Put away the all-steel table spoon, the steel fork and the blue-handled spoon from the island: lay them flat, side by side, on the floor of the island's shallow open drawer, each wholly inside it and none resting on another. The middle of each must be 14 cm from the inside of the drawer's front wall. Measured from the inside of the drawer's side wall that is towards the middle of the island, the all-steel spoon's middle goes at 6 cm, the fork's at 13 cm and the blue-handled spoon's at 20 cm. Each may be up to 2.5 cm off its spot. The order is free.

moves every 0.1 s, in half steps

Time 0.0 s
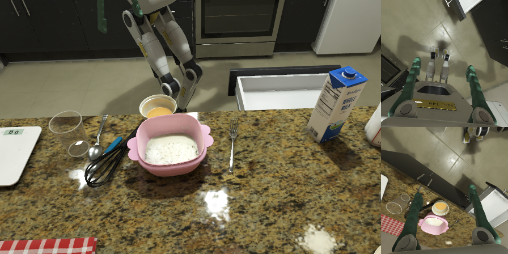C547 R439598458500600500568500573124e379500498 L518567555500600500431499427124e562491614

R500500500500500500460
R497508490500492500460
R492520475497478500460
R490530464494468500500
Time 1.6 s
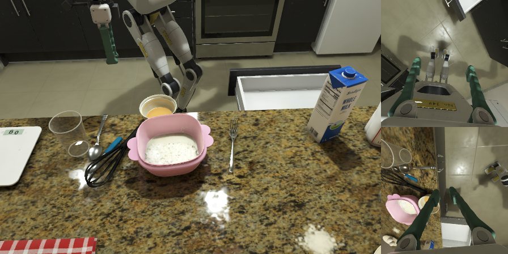C547 R432617435500599487483513598026e381507489 L518567555500600500432499427124e562491614

R492520472494464505500e506502495
R491520474494464505500e508502494
R491520474492462506500
R494520474492462506500
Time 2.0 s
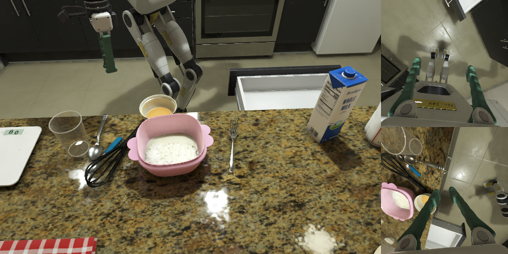C547 R431621429500598482453516587026e383508488 L518567555500600500432499427124e562491614

R492522472494464508500
R491522474494464508500
R492522472494462508500
R491522474494462508500
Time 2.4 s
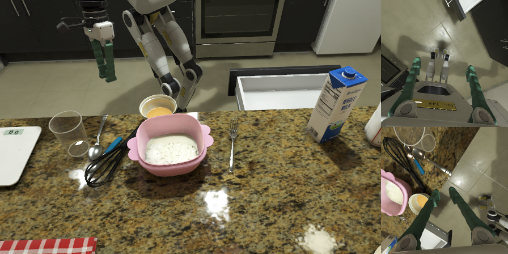C547 R429626423500597478430516570026e384509485 L518567555500600500432499427124e562491614

R492520472494464508500
R492520472494464508500
R491522471494464508500
R491524471495464510500
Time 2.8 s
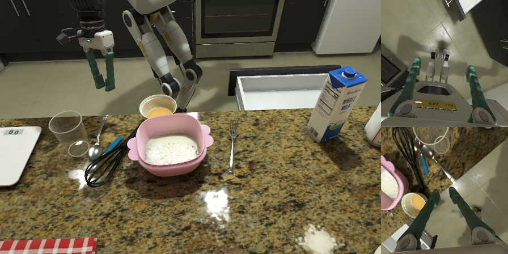C547 R427630417500597474415514551026e386512483 L518567555500600500432499427124e562491614

R490524469493464511500
R491526468493464511500e515506487
R491526468493464511500
R489526465493464511500
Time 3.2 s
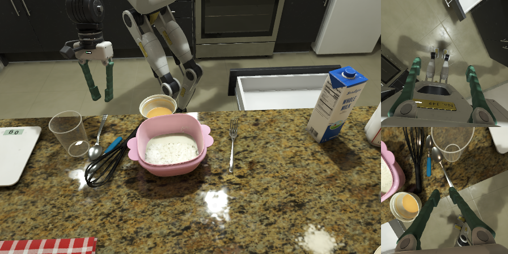C547 R425636410500595470403507522026e389513480 L518567555500600500432499427124e562491614

R489530462493464511500
R487536456493468511500
R485540448494476508500
R485540448497484505500
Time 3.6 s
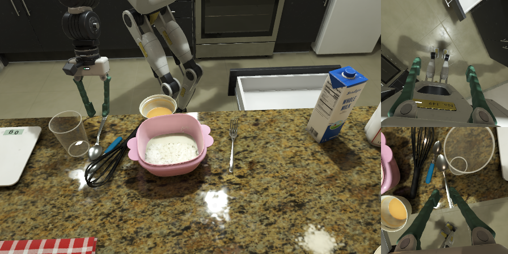C547 R422644400500594466400500501026e392519475 L518567555500600500432499427124e562491614

R487538456
R491524471
R497510487
hold
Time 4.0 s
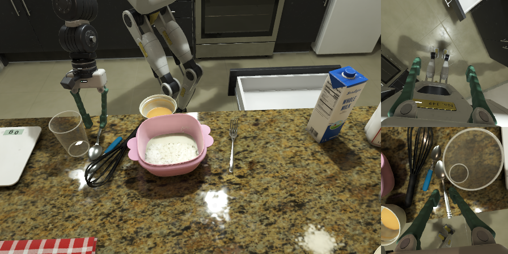C547 R420649394500594466400500499026e394524471 L518567555500600500432499427124e562491614

hold
R498502501
R498512501
R500526503500498500500
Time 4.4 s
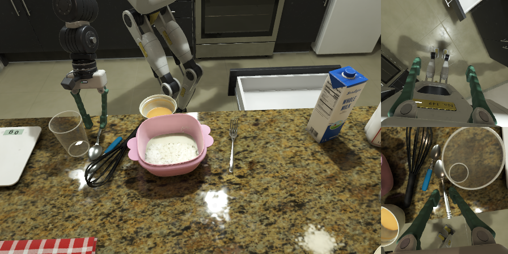C547 R420650395500594466400500499026e394525471 L518567555500600500432499427124e562491614

R500534503500496500500
R500538503500496500500
R501532502
R500524503
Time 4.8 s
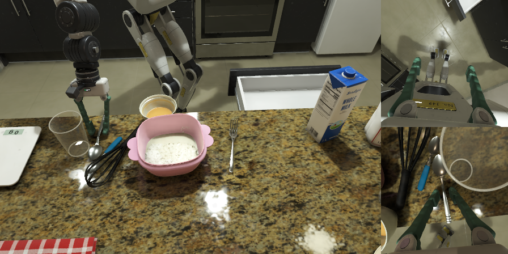C547 R420658395501594466400500497026e394530469 L518567555500600500432499427124e562491614

R500512500
hold
R500504500
hold
R500504500500500500490
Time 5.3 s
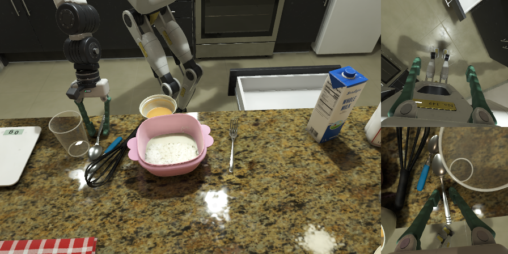C547 R420658395501594466400500497026e394530468 L518567555500600500432499427124e562491614

R500504500500500500490
R500504500500500500490
R497504500500500500480
R499502498
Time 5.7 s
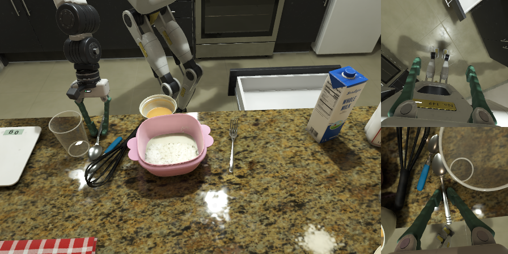C547 R420659395501594466400500497013e394531468 L518567555500600500432499427124e562491614

hold
hold
hold
R500498500
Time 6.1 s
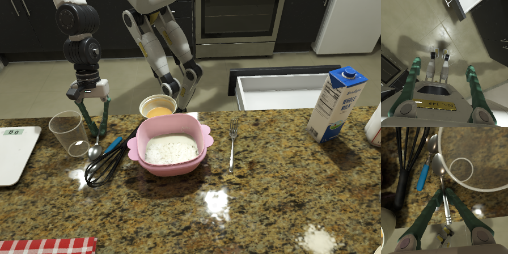C547 R420659395501594466400500497006e394531468 L518567555500600500432499427124e562491614

R503482500
R508464501
R514452501
R517454501
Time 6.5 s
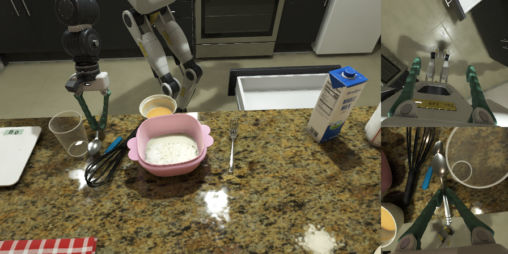C547 R422651395501594466400500497006e394527470 L518567555500600500432500427124e562491614

R513470500
hold
hold
hold
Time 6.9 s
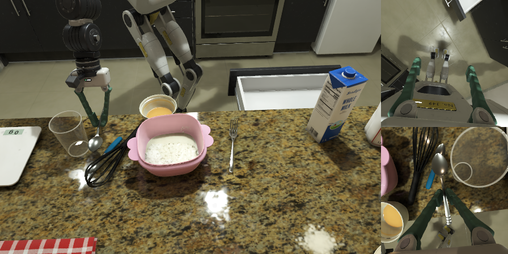C547 R423649395501594466400500497006e395524471 L518567555500600500432500427124e562491614

R501478520497498497500e484478519
R508458540495498491500e463460537
R520452551490498482500e445460546
R531460552488496473500e432474550
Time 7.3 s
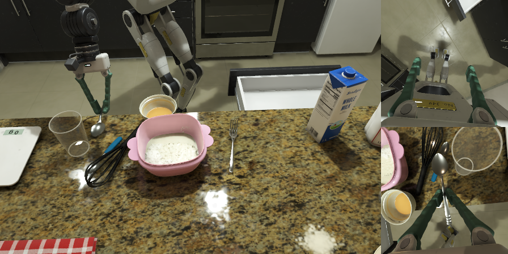C547 R425642402508592462400507495006e388518477 L518567555499600500432499427124e562491614

R544472552487494469500
R555480550484494466500
R561488548484494466500
R564492545483494465500
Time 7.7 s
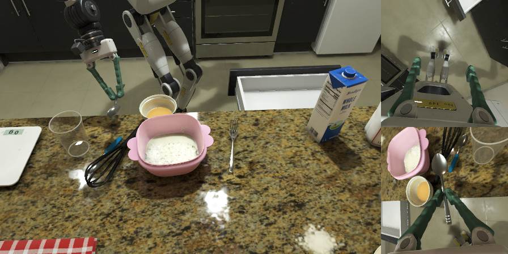C547 R438637414533581452406532488006e372519486 L518567555499600500432499427124e562491614

R569494544482492466500
R573496546482492466500
R578496549483494465500
R585496554484496466500
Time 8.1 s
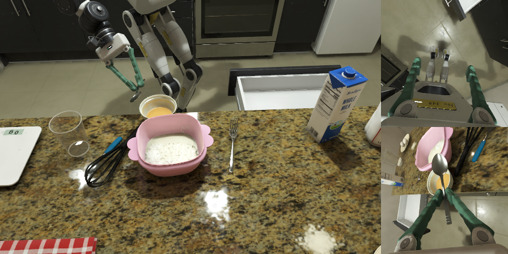C547 R452636423552565445416550480006e362530488 L518567555499600500432499427124e562491614

R592498559487496475500
R596502561490496482500
R593506555
R586512546500500500500
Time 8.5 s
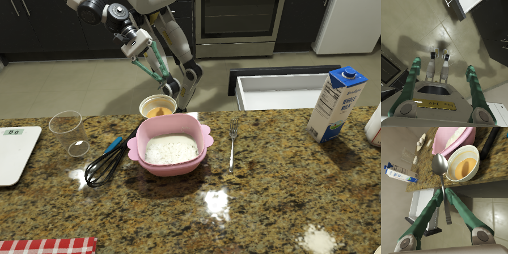C547 R474636437561553442424559474006e360549482 L518567555500600500432499427124e562491614

R578514539503500503500
R567514530504500505500
R561514522504500507500
R558516519505502509500
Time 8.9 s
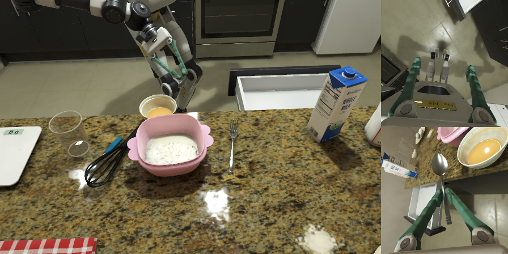C547 R488640443559557443421557476006e364577477 L518567555500600500432500427124e562491614

R555518519505502509500e574620476
R554520514505502509500e592594475
R553522513505502512500
R553524513506502513500
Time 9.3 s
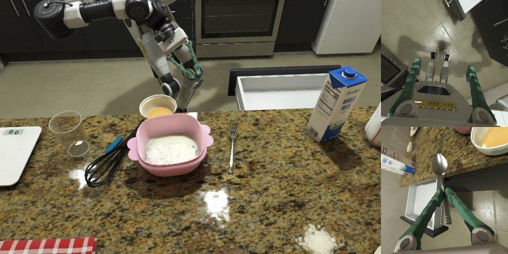C547 R500644446554563444418552479006e382599472 L518567555500600500432500427124e562491614

R547522510505502512500
R541520508505502512500
R536518509506502510500
R538516507506502510500e584494479
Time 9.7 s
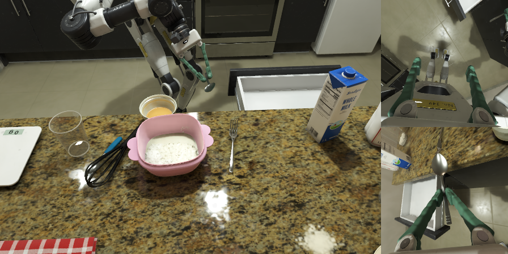C547 R510648448549569447414547482006e402607468 L518567555500600500432500427124e562491614

R539518509505502512500e579464470
R539518509505502512500e574442466
R539518509506502510500e569436470
R538516507508502512500e572436476
